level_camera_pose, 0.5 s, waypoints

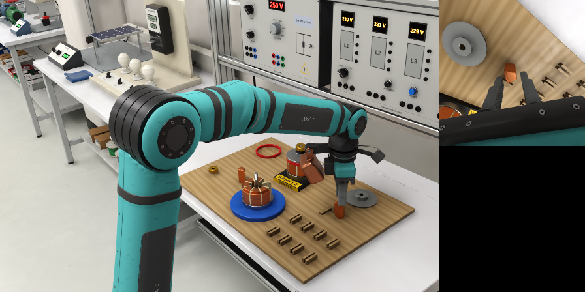R 261 715 997, 0 100 0, -10 0 -99, 32. Camera 796, -4 47 88, 100 9 0
R565679499500600500490500401032

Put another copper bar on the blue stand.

R565682499500600500490500401032
